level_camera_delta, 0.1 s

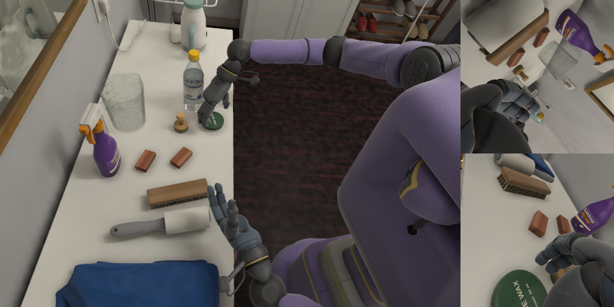R 25 688 669, -1 100 1, -68 0 -73, 83, tips 17 -12 103, 26 94 106, 7 94 106. L 44 550 297, -28 -74 61, 30 -67 -68, 83, tips 17 11 104, 26 -92 107, 7 -92 107. Camera 735, 9 80 60, 99 -11 0

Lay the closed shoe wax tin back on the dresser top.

R507458496500500500500t500499500i500499501m500499501 Lt500500500i500500500m500500500
